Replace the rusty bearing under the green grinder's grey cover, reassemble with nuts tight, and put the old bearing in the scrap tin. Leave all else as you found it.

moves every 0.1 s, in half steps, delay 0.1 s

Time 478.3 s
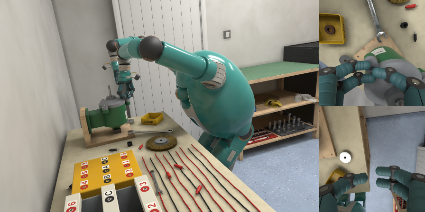C517 R432569604500600500479500598013t500484630i512514631m488514631e469513667 L448577539488599497447491416000t500509629i512490631m488500627e491515475

L505502505486614497500
L507502506486614497500
L507504504484614497500
L508504502485616495500
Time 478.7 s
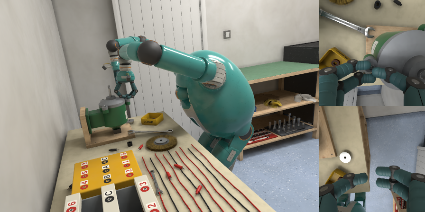C517 R432569604500600500479500598013t500484630i512514631m488514631e469513667 L449577540487599497401487495000t500509629i512490631m488500627e489520475

L508504500485614495500e497512495
L509504498486614497500e499510494
L509502496486614497500
L507502495485614495500
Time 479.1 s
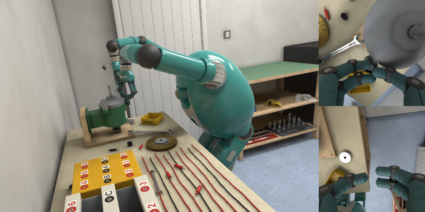C517 R432569604500600500479500598013t500484630i512514631m488514631e469513667 L450577540487599497423492564000t500509629i512490632m488500627e489522474

L506502493485614495500
L506502491484614497500i500513491
L504502491484614497500e500512492
L502502490484614497500e499510494
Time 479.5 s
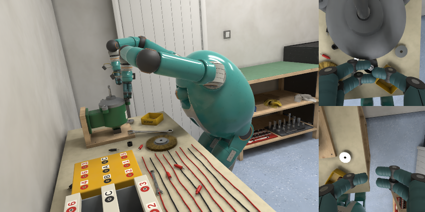C517 R432569604500600500479500598013t500484630i512514631m488514631e469513667 L451577539488599497507504600000t500509628i512490632m488500627e488526472

L500502490484614497500e500512492
L498502489484614497500e499512494
L496502489484612497500
L494502491485612495500
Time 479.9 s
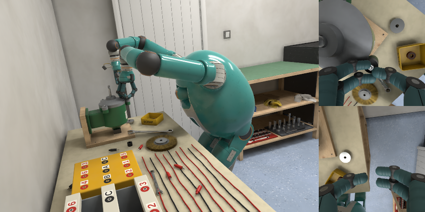C517 R432569604500600500479500598013t500484630i512514631m488514631e469513667 L451577538487599497579512560000t500509629i512490632m488500627e487529472

L493502493485614495500
L491502492487614495500t500489494i500514490m500504498
L491502494487614495500t500488493i500513493e498508498
L491500496484614497500
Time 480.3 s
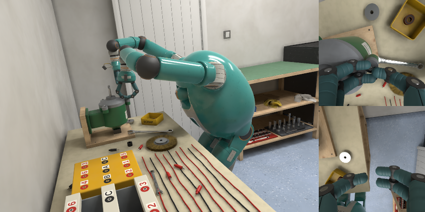C517 R432569604500600500479500598013t500484630i512514631m488514631e469513667 L450577538488599497597511480000t500508628i512490632m488500627e486532471

L490500498484612497500
L490502500486604497500t500491494i500510495m500503498
L492502500492568498500t500497498i500504498m500501499
Lt500501500i500499501m500499500
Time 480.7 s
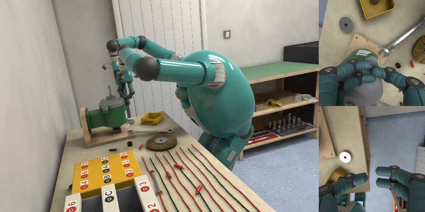C517 R432569604500600500479500598013t500484630i512514631m488514631e469513667 L450577538488599497560504420000t500508629i512490632m488500628e485533472

Lt500502500i500498501m500498500
Lt500503500i500496501m500496500
Lt500505500i500494501m500495500
Lt500507500i500491500m500489501
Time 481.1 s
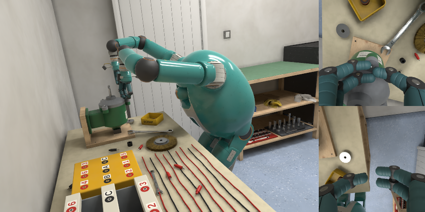C517 R432569604500600500479500598013t500484630i512514631m488514631e469513667 L449577538488599497551503414000t500510629i512491631m488499628e485534472

Lt500504500i500491500m500490502
Li500490500m500491502
L494498501500500502500t500501501i500490501m500494502
Lm500494503
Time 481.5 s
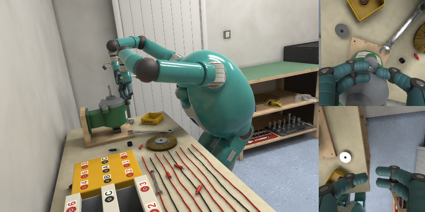C517 R432569603500600500479500598013t500484630i512514631m488514631e469513667 L450578537489599497551503414009t500515629i512487629m488490628e485534472

Li500491502m500494504
Li500491502m500493504
Li500490503m500493505
Lm500492505
L493496505502492502500i500490503m500492506
L493496505505454503500i500490503m500491506
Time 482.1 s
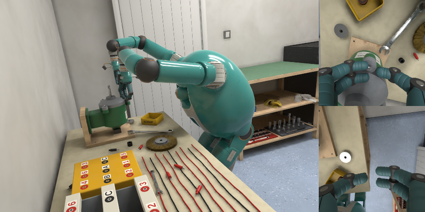C517 R432569603500600500479500598013t500484630i512514631m488514631e469513667 L450578537489599496551503414012t500516630i512486629m488488628e485534472

L495494503511414504500m500491506
L494494501513394507500i500489503e506482499
L496498499513390505500i500495501m500493505
L503504496514390503500i500505499m500495504
